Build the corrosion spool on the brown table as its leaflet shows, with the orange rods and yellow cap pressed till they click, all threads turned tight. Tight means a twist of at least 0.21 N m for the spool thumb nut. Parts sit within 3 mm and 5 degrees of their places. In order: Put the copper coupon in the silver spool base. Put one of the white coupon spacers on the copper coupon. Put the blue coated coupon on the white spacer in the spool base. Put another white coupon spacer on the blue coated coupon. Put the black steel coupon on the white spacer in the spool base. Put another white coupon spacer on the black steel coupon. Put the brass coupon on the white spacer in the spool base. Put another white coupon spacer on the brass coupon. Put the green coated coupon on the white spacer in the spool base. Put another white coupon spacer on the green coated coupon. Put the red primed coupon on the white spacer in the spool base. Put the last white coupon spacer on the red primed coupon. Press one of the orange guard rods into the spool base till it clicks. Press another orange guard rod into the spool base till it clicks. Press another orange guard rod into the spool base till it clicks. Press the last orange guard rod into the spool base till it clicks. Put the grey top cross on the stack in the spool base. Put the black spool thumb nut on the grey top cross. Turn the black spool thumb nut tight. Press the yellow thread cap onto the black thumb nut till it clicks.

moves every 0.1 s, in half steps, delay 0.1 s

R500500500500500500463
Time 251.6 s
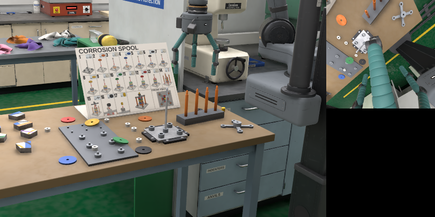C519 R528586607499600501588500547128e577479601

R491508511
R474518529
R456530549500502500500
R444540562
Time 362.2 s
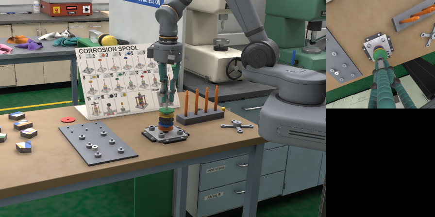C519 R506617617501600500566500575017e545504600

R501518502
hold
hold
R501500502499500498510
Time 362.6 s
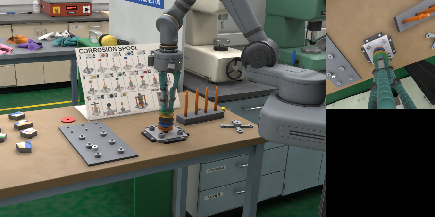C519 R506620617500600500566500575017e544504601

R501498502
hold
R500492500
R499472498
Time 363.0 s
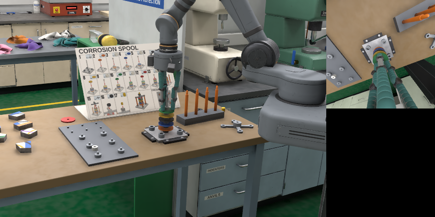C519 R506620617500600500566500575028e544504601

R499446498
R499420498
R500402500500500500500e550476487
R498392501
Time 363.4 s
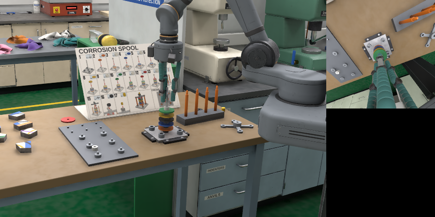C519 R506609617500600500566500575028e550501598

R497398502498502501500
R482436503497514510500
R470480507496524515500
R464506511494530519500
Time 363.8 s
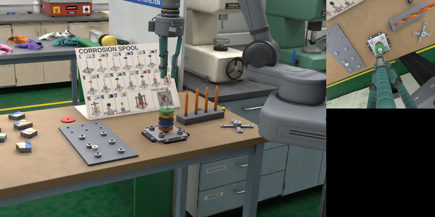C519 R504589617494600500571504571028e559497596

R462514512495532521500
R463516510496532522500
R463516510495530523500
R463516510495530523500
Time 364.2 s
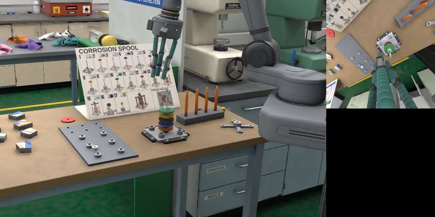C519 R497592619482598499582516555028e560497597

R464516511496532522500
R464514511496532522500
R464514511495530523500
R464514511495530523500
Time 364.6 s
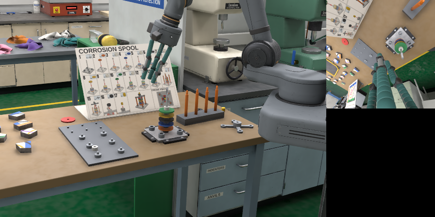C519 R489595622466594501588532535028e560497597

R464516511496532522500
R463516510496532522500
R463514510496530522500
R468512513496528522500
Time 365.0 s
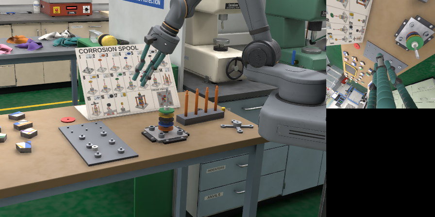C519 R481599624452587507587547513028e558498598

R473512514497526520500
R477510512497524517500
R474510509497524517500
R471510508497524520500
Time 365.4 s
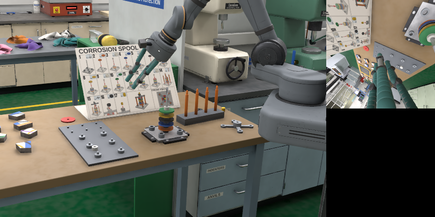C519 R475601627442580516581559495028e558501603

R470510509495526521500
R465512510496528522500e491544494
R448524513497522520500
R426536516498516514500
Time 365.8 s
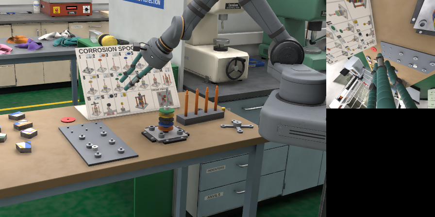C519 R467605629435571527567570477028e555513604

R414546524497508507500
R408550526
R408552526
R407552525
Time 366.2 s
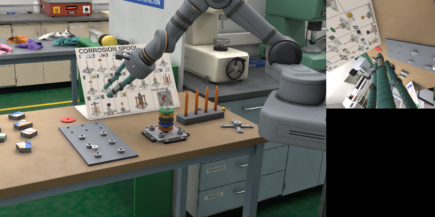C519 R451613634434569530563572472028e542522606

R405552526
R405552526
R410550525
R414546524
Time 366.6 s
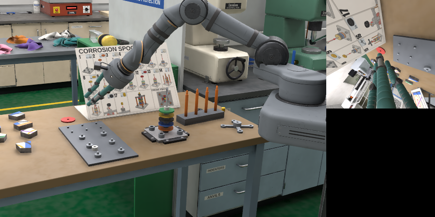C519 R431625640434569529563572472028e524536608

R432536519
R455522510
R473510507
R477508506
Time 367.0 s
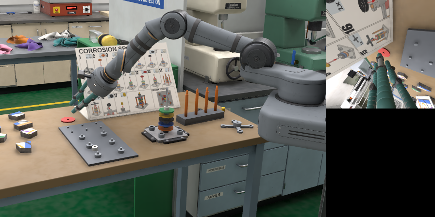C519 R417633644434569529563572472028e510548606

R475510506501500502500
R468510503500500503500
R475510506501500502500e483536473
R481512504e487542472
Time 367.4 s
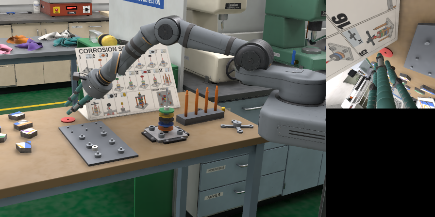C519 R412635646433568529562573472028e506554603

R485514506e494546477
R490510507
R495504506
hold
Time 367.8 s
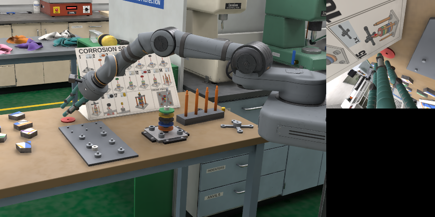C519 R409637647433568529562573472028e505560600

hold
hold
R500500500
hold
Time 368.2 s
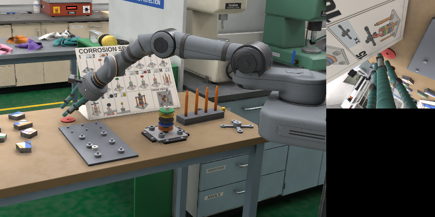C519 R409637647433568530562573472028e505561600

hold
R500510497500498500488
R502518496
R504520499500496500500
R503514500500496500500
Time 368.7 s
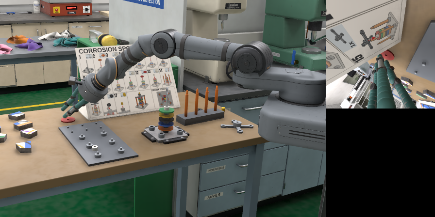C519 R409640647433568529563573473018e505561601

R500510500500496500500
R499508498
R500506500
R499504498e501502504
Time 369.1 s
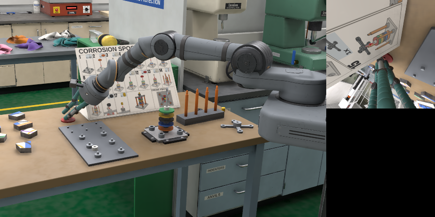C519 R409642647432568528563573475016e505563602

R497506495e500502507
R493504490500498500500
R488504479501494502500
R481506470500490503500
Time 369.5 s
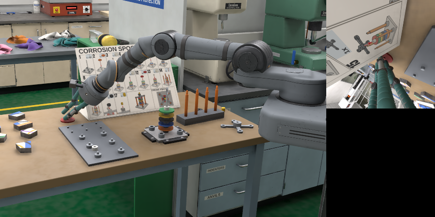C519 R409642646432568527563574475016e505563603

R480504468500490503500
R480504468500490503500
R476504463500488503500
R476504463500488503500
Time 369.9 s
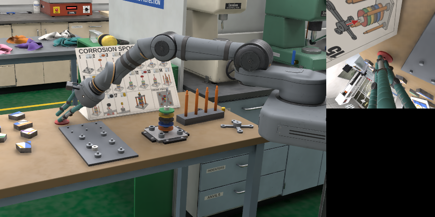C519 R403642638428566522563575481016e504565603

R480504468500490503500
R483504473500492503500
R488504479500492503500
R491504484
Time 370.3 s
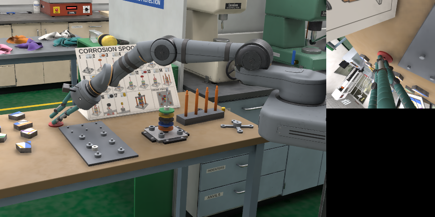C519 R400642633426564518562577485016e504567602

hold
hold
hold
hold
R495504493501498502500
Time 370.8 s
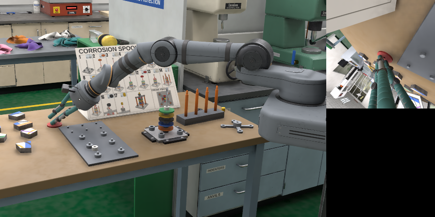C519 R399642632425564517562577486016e504568602

R491504487501498504500
R484504477501496504500
R482506468501496504500
R483506456500494503500
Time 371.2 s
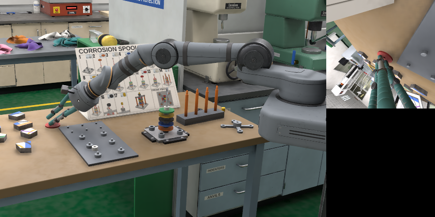C519 R398642630423562517560579487016e505570601

R490504455498494497500
R498504452496494488500
R506504447497496482500
R518506443498498480500
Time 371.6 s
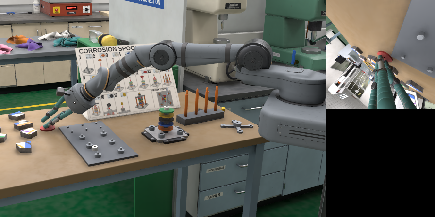C519 R395642620425565513564576489016e501567593

R525506445497498478500
R529506447495500476500
R531506443497500475500
R532506435497498475500
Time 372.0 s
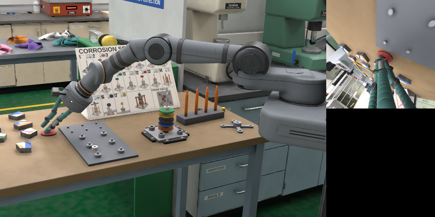C519 R400642608436576510575565488016e499561584

R534506434497498475500
R535506436497500475500
R536506433497500475500
R533506430497498478500
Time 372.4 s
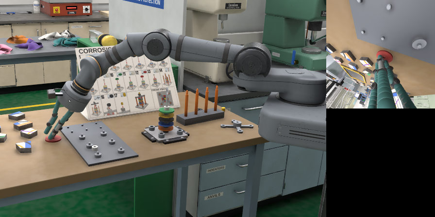C519 R406642596448585507584553488016e498558577

R532506431498496480500
R532506438497496482500
R526506444498498487500
R522506455499498488500
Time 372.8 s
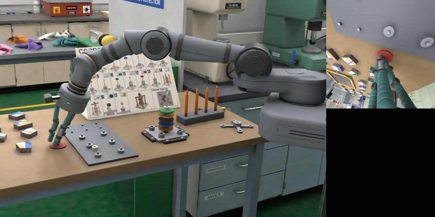C519 R413643583460592505591540489016e497556570

R517506466499498491500
R509506479
R505504489499500496500
R502500496
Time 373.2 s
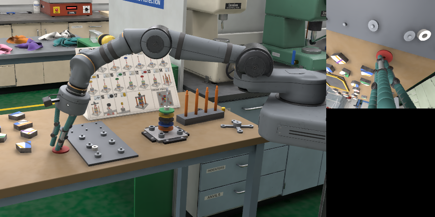C519 R416643575465594504593535490015e497554566

R500496497
R500488500
R498482501
R498486501
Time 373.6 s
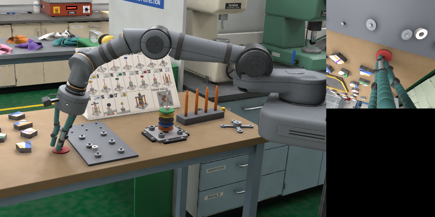C519 R416642575467594504594534490016e496554565

hold
hold
hold
R493498505501500504540
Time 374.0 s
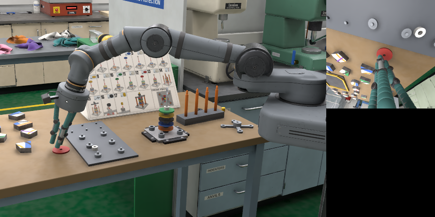C519 R416640575467594504594534490016e497553565

R487496507500500507540
R489496505500500507540
R496498501500500503540
R500500500500500500540
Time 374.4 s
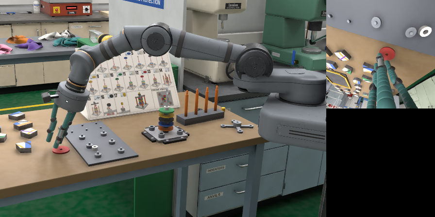C519 R414639576463593504592537490036e497552566

R498500501500500500540
R498500501500500500538
hold
hold
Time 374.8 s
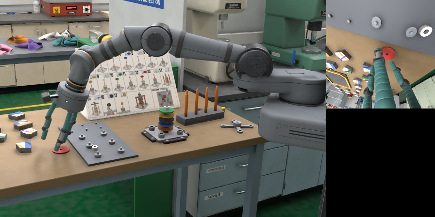C519 R414639576463593504592537490068e497552566

hold
R502514499
R502524499
R500520497
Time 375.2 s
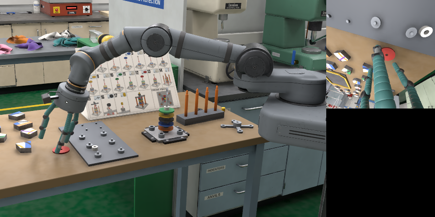C519 R414641576463593504592537490083e497553566

hold
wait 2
R500500500500500500476
hold
hold
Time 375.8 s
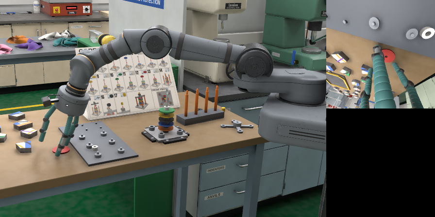C519 R414643575463593504592537490083e497554565

hold
hold
hold
R502492503498496501500
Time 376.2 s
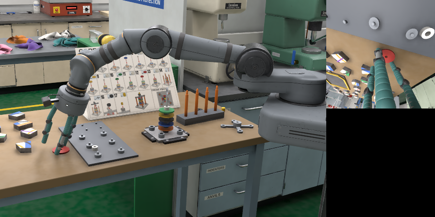C519 R414643575463593504592537490062e497554565

R509474506498486501500
R526456516501474502500
R551454527500466500500
R569456534500464500500
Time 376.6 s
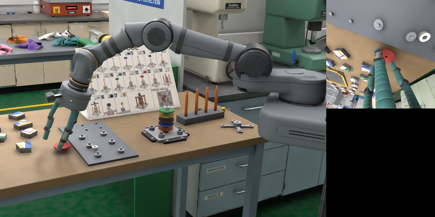C519 R418637577462593500592538503062e500542570

R572458539499462498500
R573458536499460498500
R573458536499460498500
R574458535499460498500
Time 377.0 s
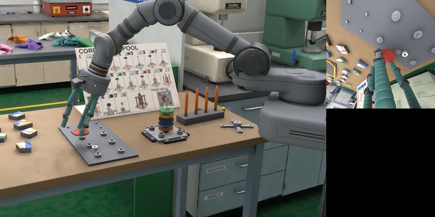C519 R434628585463592490588538528062e510526581

R574458538496460498500
R573460536496460498500
R574460538499460498500
R574458535499460498500
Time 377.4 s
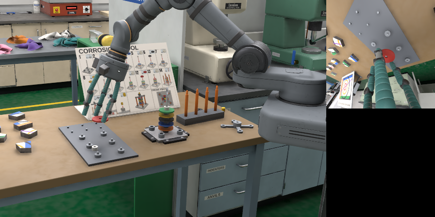C519 R450619593468592479576538552062e520517591

R573458536499460498500
R574458538499460498500
R574458538499462498500
R574458535499460498500
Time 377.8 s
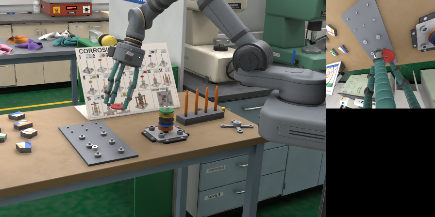C519 R463611600474593473561538570062e527513597

R576460537498460497500
R572460539498460497500
R572458539499460498500
R567462536499464498500
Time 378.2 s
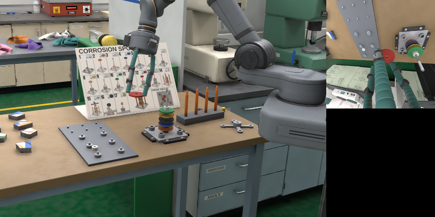C519 R481601609485593466535538586062e538508605

R558468530499470498500
R542478521499478498500
R525488514499486498500
R512494506500492497500
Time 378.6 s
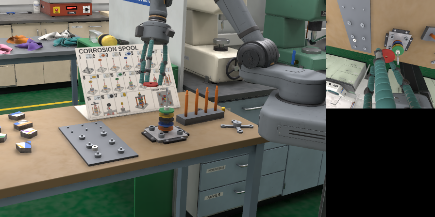C519 R492596614491593463519538591062e542507608

hold
hold
R500498500
hold
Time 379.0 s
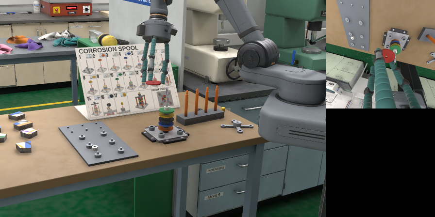C519 R493595615494593463516537591062e542507609

hold
hold
hold
R527502496
R552502490
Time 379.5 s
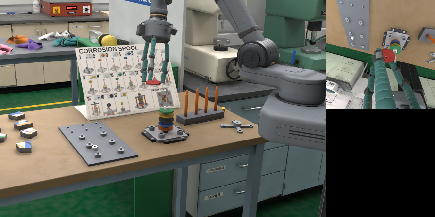C519 R493595615494593463516537591062e542507609

R559500490
R549500490
R530504493
R515504497
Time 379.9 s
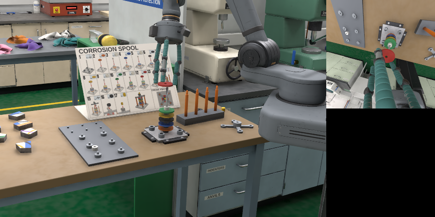C519 R505595612493593463516537591062e550502606

R504504499
R501506502
R500506500
R500506500
